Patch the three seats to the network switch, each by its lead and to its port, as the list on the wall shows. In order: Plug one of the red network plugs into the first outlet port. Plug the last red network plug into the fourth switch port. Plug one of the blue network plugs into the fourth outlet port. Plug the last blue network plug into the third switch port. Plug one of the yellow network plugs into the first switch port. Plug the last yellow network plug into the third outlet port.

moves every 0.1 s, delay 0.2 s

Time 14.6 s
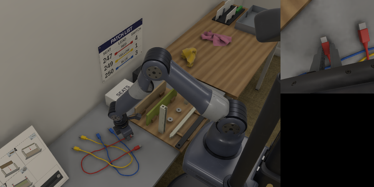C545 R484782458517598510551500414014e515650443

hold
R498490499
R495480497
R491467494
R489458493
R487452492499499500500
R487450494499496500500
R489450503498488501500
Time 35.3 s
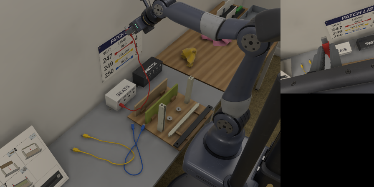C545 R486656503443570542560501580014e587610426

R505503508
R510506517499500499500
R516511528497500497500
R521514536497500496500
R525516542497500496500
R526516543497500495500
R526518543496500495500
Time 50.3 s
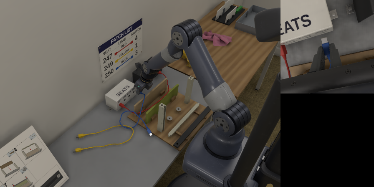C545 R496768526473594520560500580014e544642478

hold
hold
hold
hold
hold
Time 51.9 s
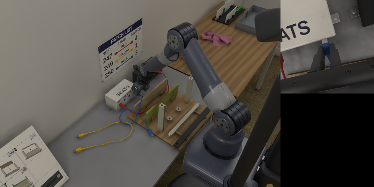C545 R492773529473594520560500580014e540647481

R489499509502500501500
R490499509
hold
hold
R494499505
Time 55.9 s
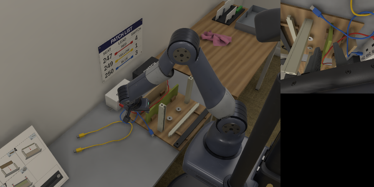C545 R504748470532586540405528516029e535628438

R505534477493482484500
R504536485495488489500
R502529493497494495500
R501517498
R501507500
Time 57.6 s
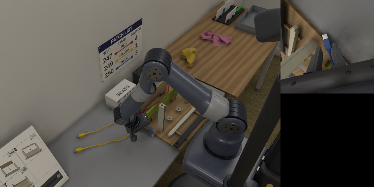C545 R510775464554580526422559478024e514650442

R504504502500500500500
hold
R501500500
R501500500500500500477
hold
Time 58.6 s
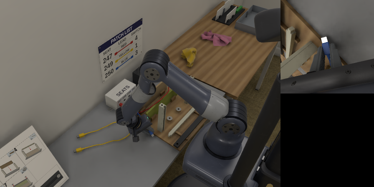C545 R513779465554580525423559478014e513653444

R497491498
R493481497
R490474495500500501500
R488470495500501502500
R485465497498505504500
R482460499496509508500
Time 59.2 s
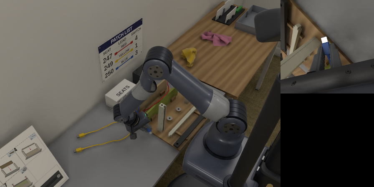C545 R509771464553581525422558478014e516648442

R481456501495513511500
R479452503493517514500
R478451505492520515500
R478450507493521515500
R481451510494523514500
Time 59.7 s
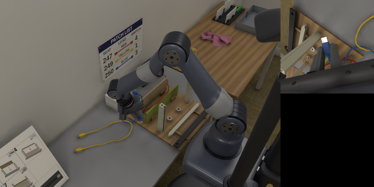C545 R498748464541591506409541493014e529634443

R484452513496525513500
R487452518497527513500
R490455521499527513500
R493456524500529513500
R496458524500529512500
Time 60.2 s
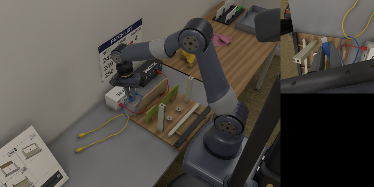C545 R488721471513598485408518534014e546623446

R498460526499529512500
R500463528499529512500
R502465530499530511500
R505467530499529510500
R507470532499529509500
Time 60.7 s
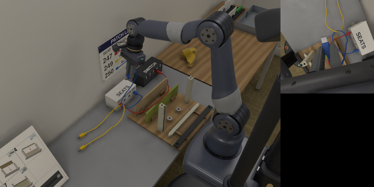C545 R486700485482597485438500578014e560617446

R510471534500530509500
R512474535500530509500
R514476536499530509500
R516478537499530508500
R518480539500530508500
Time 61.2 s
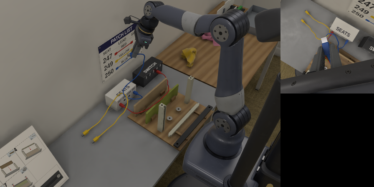C545 R491684504461592500490496599014e571614444

R519482537501528509500
R518485534501525509500
R514489526501519507500
R509493517501512504500
R505496508501506502500
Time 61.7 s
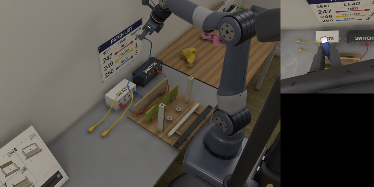C545 R499675523451585522540499592014e576612442

hold
hold
hold
hold
hold
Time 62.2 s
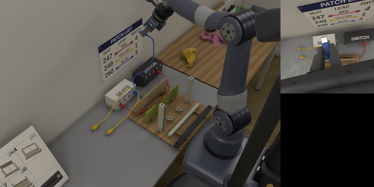C545 R501673527451583527547499588014e577612441

R500500499
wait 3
R511500497499503499500
R522500494498506498500
R536499491498509498500
R546500489497511497500
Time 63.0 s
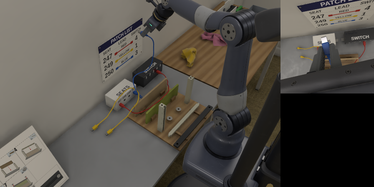C545 R502674526452583527548500588014e578612441

R552503487497513496500
R553509488497513495500
R547521491496511495500
R538534496496509495500
R525546502496506496500
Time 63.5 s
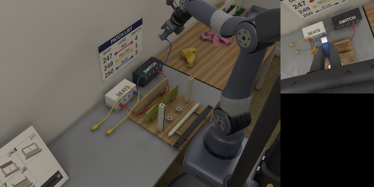C545 R527675521463587532565500576014e587610427

R514552505497503496500
R507554507497501496500
R504554508497500497500
R502552511497500498500
R501550514498499498500
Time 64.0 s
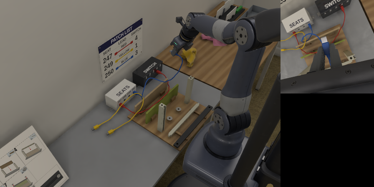C545 R539700521472592529572500569014e585610433

R498544520499498498500
R494539526499497499500
R491531532500496500500
R489524534501496501500
R487522536502495502500
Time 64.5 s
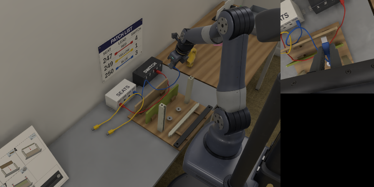C545 R539723529475594525571500571014e577616456

R486520536502495502500
R487519536502495502500
R488520535502495502500
R489523532502496501500
R490525527502497501500
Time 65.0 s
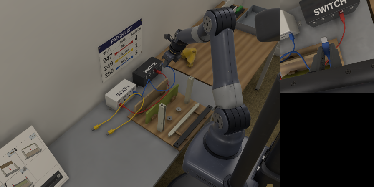C545 R531738550470593524563500577014e570627476

R492528520501498501500
R495530514
R497531509
R498530505501499500500
R499525503
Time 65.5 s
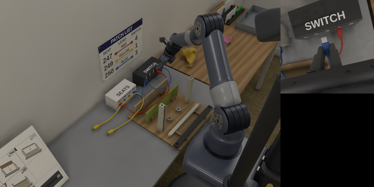C545 R526753563468592524559500580014e566641490

R499520501
R499510500
R500502500
hold
hold
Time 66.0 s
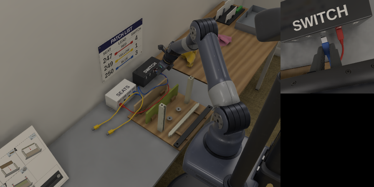C545 R525765565468592524559500581014e564649496

hold
hold
hold
R500498499
hold
hold
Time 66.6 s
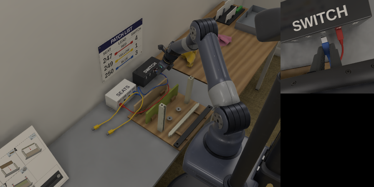C545 R525765565468592524559500581014e564649496

hold
R500508500
R500517500499501500500
R499520501
R497516502
R496510503
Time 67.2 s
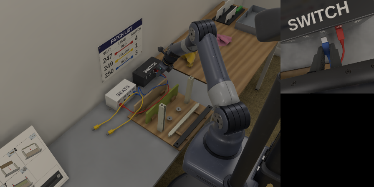C545 R525770565468592523559500580014e563652498

R495503504500500500500
R495500504
R494499504
R493499505
R491499507
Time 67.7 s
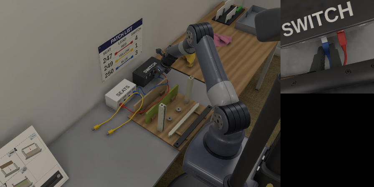C545 R522774567468592523559501580014e562656500

R490499508
R488499509
hold
hold
R492499507
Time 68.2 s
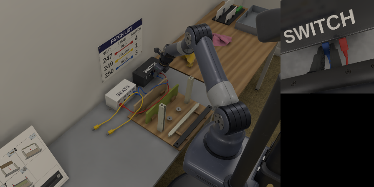C545 R520774569469593521560501580014e560658501

hold
R495499505
R497499502
R500499500
R501499499
R501499498
hold
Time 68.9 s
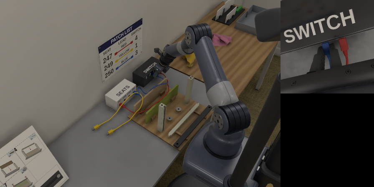C545 R520774569469592523559500580014e560658501

hold
R501498498500500500512
hold
hold
hold
R501494500
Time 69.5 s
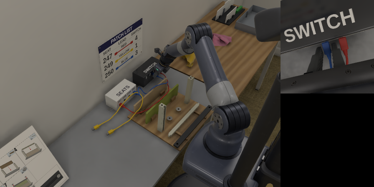C545 R520773568468592523560500580026e560657500

R501485499
R500471498
R499457497500499500500
R493451491500497499500
R485455480499493498500
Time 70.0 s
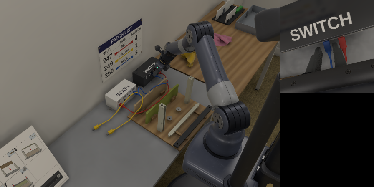C545 R521767568468592523560500580026e561653498

R475464470499488498503
R469475463499485498500
R466483458499483498500
R464485457499483498500
R464487457499483498500
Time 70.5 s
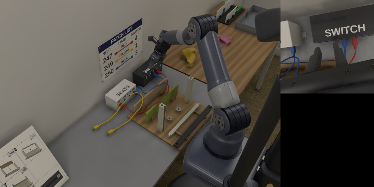C545 R511746556468593517546500589029e559639486

R464488456499482499500
R464490456498482499500
R464492457499482500500
R464495457499482500500
R463497456499482501500
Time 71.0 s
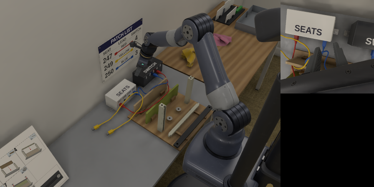C545 R491740533468594505514500599029e552634475

R463501456499483501500
R464504456499483502500
R465506457498482502503
R464508456498482503500
R464510457499483503500
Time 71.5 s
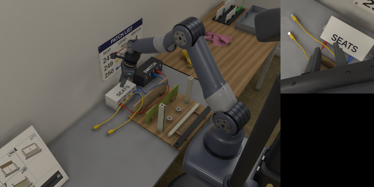C545 R471739509467594493482501598029e542634467

R464511457499483504500
R465516458499483504500
R467521461499484504500
R473529468499488504500
R483537478499492503500
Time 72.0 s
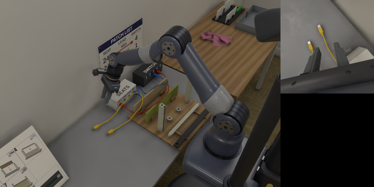C545 R452746486467592480451502587032e530641462

R492537489500495502500
R497528496
R500516499
R501506500
hold
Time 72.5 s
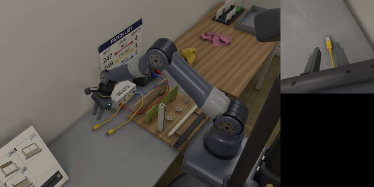C545 R443764475467591474438500579032e519653462

hold
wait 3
R502499501
hold
hold
hold
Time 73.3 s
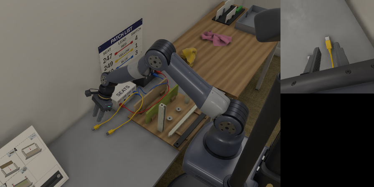C545 R443765475467591474439500579032e519654462

R500509499502501498500
R499521498503502495500
R498529497504503494500
R498530497504503495500
R499524497503502497500
R499517499
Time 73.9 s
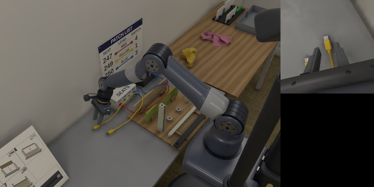C545 R443773474471593479441500581032e515659461

R500509499
hold
hold
R501499500500500500468
hold
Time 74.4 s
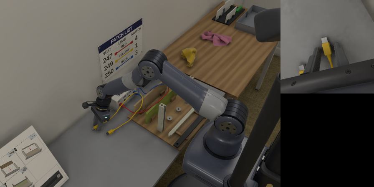C545 R442782473474595482442500582032e512665461

hold
hold
hold
hold
hold
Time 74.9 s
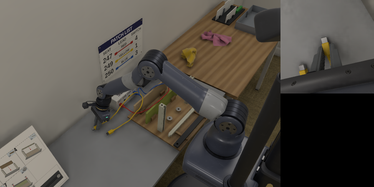C545 R442782473474595482442500582014e512665460

hold
R504489502
R507478504
R511465507
R514456509
R516450511
R518449512500501500500
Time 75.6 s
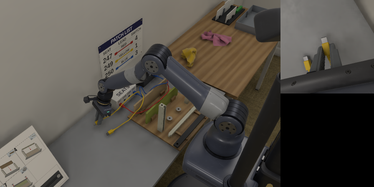C545 R445771476473595482442500582014e516658460

R522453517500505499500
R526456524501510498500
R530464531501514498500
R532469535501517499500
R534473537501520499500
